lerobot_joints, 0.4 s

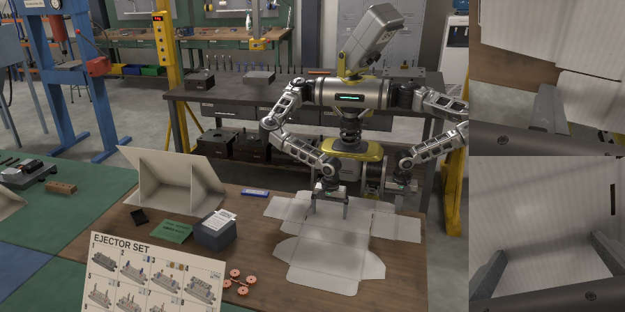R joints 76 13 -102 85 -102 74 -105, 422 -11 15, 0 0 -100, 1 -100 0, 107. L joints 87 59 -123 126 -114 63 -106, 304 233 13, 0 0 -100, 1 -100 0, 0. Torso joints 477. Base. Camera 1689 193 939, -81 -37 -46, -38 92 -8
{"right_j1.pos": 76.4, "right_j2.pos": 13.4, "right_j3.pos": -102.3, "right_j4.pos": 85.4, "right_j5.pos": -102.4, "right_j6.pos": 73.9, "right_j7.pos": -105.3, "right_grip.pos": 97, "left_j1.pos": 86.9, "left_j2.pos": 59.2, "left_j3.pos": -123.4, "left_j4.pos": 126.2, "left_j5.pos": -114.4, "left_j6.pos": 62.8, "left_j7.pos": -106.2, "left_grip.pos": 0, "t1.pos": 476.7, "forward.pos": 0.0, "left.pos": 0.0, "turn_left.pos": 0.0}

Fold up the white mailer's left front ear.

{"right_j1.pos": 75.5, "right_j2.pos": 13.2, "right_j3.pos": -102.8, "right_j4.pos": 84.4, "right_j5.pos": -102.8, "right_j6.pos": 73.0, "right_j7.pos": -105.8, "right_grip.pos": 97, "left_j1.pos": 90.9, "left_j2.pos": 59.4, "left_j3.pos": -120.4, "left_j4.pos": 129.6, "left_j5.pos": -109.3, "left_j6.pos": 67.3, "left_j7.pos": -105.6, "left_grip.pos": 0, "t1.pos": 476.0, "forward.pos": 0.0, "left.pos": 0.0, "turn_left.pos": 0.0}
